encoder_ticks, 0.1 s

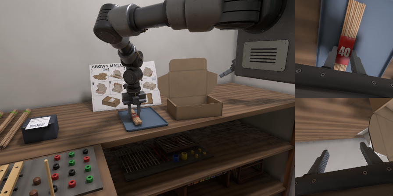R joints 71 60 -89 127 -25 -42 98, 555 -225 184, 73 37 -57, -46 89 0, 79. L joints 91 39 -124 87 -51 -2 -48, 569 351 27, 12 -1 -99, -11 -99 0, 32. Torso joints 764. Base. Camera -283 647 362, 88 -39 -26, -41 -91 -4
2854,2726,1036,3497,1758,1573,3168,79,3084,2492,637,3039,1462,2023,1503,32,764,0,0,2048

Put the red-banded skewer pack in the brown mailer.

2854,2727,1036,3496,1759,1574,3167,79,3146,2503,662,3096,1392,2035,1574,26,764,0,0,2048
